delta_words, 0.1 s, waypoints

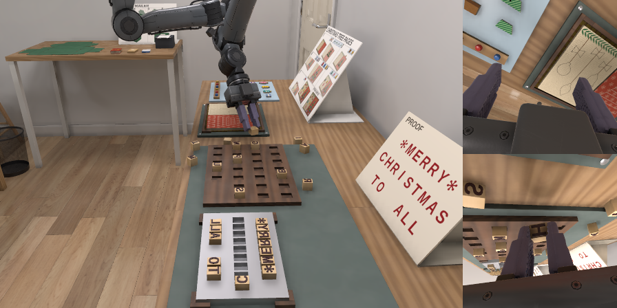R 55 404 1038, 26 76 -59, 92 -1 40, 21. L 0 318 1421, 0 100 0, 36 0 -93, 94. Base. Camera 465, 0 43 90, 100 1 0

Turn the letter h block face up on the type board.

R left 39 up 19 near 86 tipaway 24 cw 18 tipleft 6 close 9 L right 0 B500501500
